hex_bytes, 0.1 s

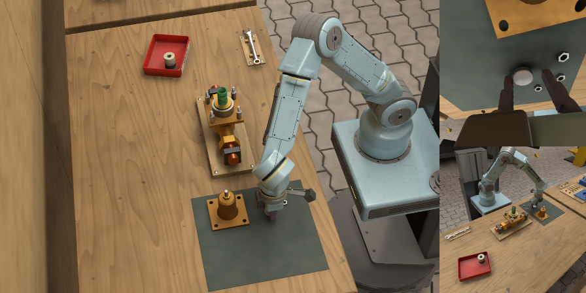R 65 1456 981, 0 100 1, -18 0 98, 44. Base. Camera 1480, -4 77 64, 100 5 0

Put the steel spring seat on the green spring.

800800800800800800623800800800
